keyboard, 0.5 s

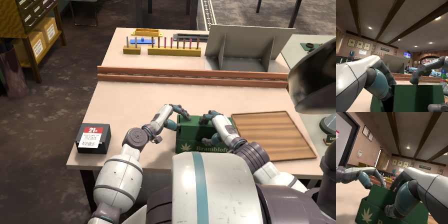R 163 771 799, -42 72 55, -8 -63 77, 52, tips 21 22 153, 30 94 155, 6 95 154. L 96 780 872, 83 48 31, -2 57 -82, 7, tips 19 -42 153, 29 -63 153, 7 -75 157. Base. Camera 1686, 2 65 76, 100 -3 0

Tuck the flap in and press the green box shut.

R> r1 s1 x1 middle 0 -1 1 L> r5 i1 x1 thumb -10 22 6 index 0 -7 2 middle 1 -18 7
